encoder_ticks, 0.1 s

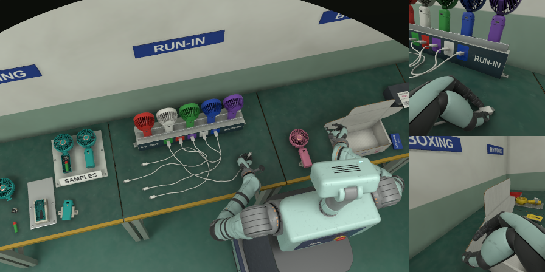R joints 8 40 -31 144 117 126 -96, 392 -248 255, 75 25 -62, 31 -95 -1, 14, tips 13 21 105, 13 58 105, 6 37 62. L joints 7 24 -51 92 122 52 -45, 424 99 9, 56 -60 -57, -72 -69 2, 2, tips 14 -28 104, 14 -49 105, 5 -37 59. Torso joints 373. Base. Camera -229 516 1894, 39 -11 -91, -23 -97 2
2138,2505,1696,3683,3385,3477,961,14,13,21,105,13,58,105,6,37,62,2123,2324,1472,3097,3441,2643,1532,2,14,-28,104,14,-49,105,5,-37,59,373,0,0,2048

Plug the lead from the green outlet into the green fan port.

2139,2505,1696,3682,3385,3477,961,14,13,21,105,13,58,105,6,37,61,2124,2324,1472,3096,3442,2644,1532,0,14,-37,101,15,-39,102,5,-37,55,373,0,0,2048
